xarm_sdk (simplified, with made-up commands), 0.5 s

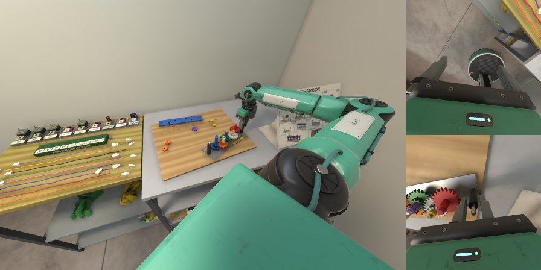R 364 -651 77, 0 0 -100, -12 -99 0, 28. L 534 299 267, 0 0 -100, 0 -100 0, 110. Base. Head -46 44. Camera 111 -60 580, 50 -51 -70, -72 -70 0
right.set_servo_cartesian([363.6, -650.8, 76.8, -179.9, 0.0, -6.9])
right.set_gripper_position(215)
left.set_servo_cartesian([534.1, 299.0, 267.0, -180.0, 0.2, 0.0])
left.set_gripper_position(850)
base.move(0.0, 0.0, 0.0)
head.move(-45.7, 44.0)

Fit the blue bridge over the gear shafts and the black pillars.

right.set_servo_cartesian([364.0, -651.3, 93.3, -179.9, 0.1, -6.9])
left.set_servo_cartesian([534.2, 298.7, 267.0, -180.0, 0.1, 0.0])
